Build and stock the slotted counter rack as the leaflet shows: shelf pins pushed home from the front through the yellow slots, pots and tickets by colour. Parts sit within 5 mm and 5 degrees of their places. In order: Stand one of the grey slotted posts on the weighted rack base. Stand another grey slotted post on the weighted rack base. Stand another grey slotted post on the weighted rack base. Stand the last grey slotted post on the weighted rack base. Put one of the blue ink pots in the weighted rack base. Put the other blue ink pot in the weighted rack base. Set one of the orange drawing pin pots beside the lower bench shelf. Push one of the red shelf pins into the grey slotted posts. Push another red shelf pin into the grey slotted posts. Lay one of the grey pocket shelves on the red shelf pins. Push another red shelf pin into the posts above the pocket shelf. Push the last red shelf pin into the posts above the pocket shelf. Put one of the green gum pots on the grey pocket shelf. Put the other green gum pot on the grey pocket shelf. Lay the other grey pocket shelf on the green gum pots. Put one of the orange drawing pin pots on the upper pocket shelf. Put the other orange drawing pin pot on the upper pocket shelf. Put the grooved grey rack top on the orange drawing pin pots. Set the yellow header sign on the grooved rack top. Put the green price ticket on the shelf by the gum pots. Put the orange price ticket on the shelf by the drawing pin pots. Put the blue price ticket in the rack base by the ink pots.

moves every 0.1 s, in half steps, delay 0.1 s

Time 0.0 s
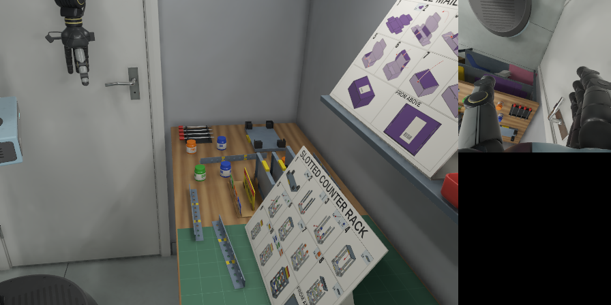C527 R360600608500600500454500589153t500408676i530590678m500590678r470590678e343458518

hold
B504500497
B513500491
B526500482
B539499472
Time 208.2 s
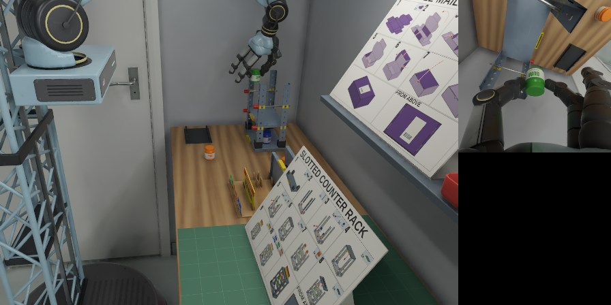C527 R532598638483593533410499456034t500471676i530598676m500528678r470596676e461464575

R533542538503520498500
R517582518
R508602504
R502608499
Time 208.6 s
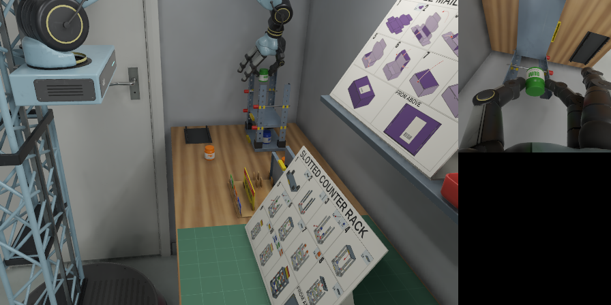C527 R538605645488593535406500467034t500471676i530598676m500528678r470596676e464471579

R499604498
R498588497
R499568496
R501544497
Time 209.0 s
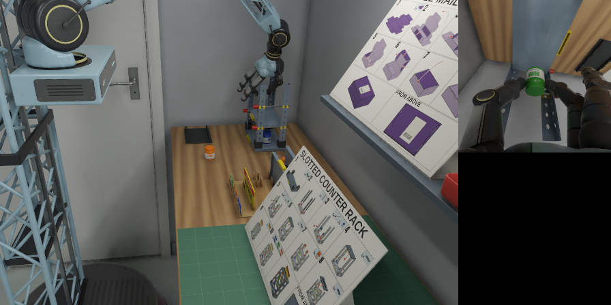C527 R538627645488593535406500467034t500471676i530598676m500528678r470596676e472485582

R499528498
R500512500
R499504498
hold
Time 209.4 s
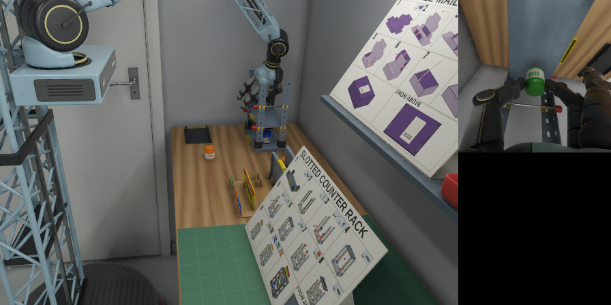C527 R538633645488593536406501467034t500471676i530598676m500528678r470596676e473488582

hold
R500504500498500501500
R501508502496500501500
R501516502494500499500
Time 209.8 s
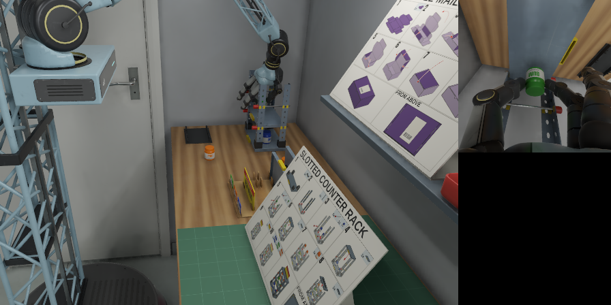C527 R538634645488593534406500467034t500471676i530598676m500528678r470596676e473489583

R502518503494500499500
R501516502
R501510502
hold
